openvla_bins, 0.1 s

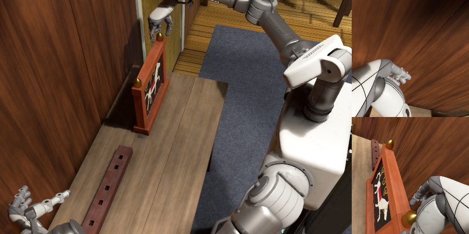R -66 -350 1560, 1 64 77, -82 44 -36, 37, tips 13 14 134, 16 88 135, 7 47 80, -11 44 71. L -328 189 899, 25 -43 87, 95 -8 -31, 104, tips 9 10 133, 25 -112 135, 7 -113 135, -11 -113 131. Base. Camera 1305, 0 -63 -78

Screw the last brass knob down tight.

127 128 130 128 128 128 86 128 129 128 128 126 128 128 128 128 128 128 128 128 128 128 128 128 128 255 128 128 128 128 128 128 128 128 128 128 128 128 128 128 128
